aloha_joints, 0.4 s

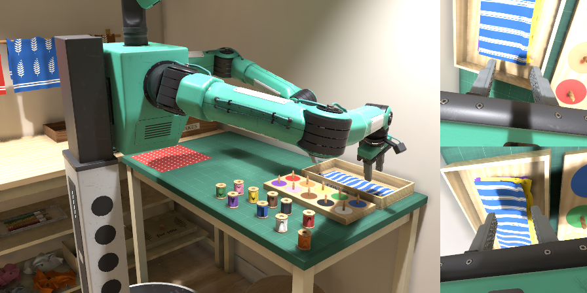R joints 71 67 -79 93 -96 64 -73, 640 -440 897, 30 17 -94, -94 -11 -32, 50. L joints 92 -13 -108 68 -102 64 2, 615 -230 897, 34 -12 -93, -94 -11 -32, 50. Torso joints 633. Base. Camera -410 -1254 1395, 49 81 -31, 85 -52 -2
[1.597, -0.222, -1.889, 1.187, -1.774, 1.116, 0.032, 0.45, 1.232, 1.175, -1.374, 1.624, -1.684, 1.111, -1.269, 0.45, 0.633, 0.000, 0.000, 0.000]

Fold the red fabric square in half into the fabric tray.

[1.627, -0.171, -1.851, 1.232, -1.699, 1.148, -0.006, 0.45, 1.302, 1.155, -1.402, 1.642, -1.655, 1.201, -1.225, 0.45, 0.630, 0.000, 0.000, 0.000]
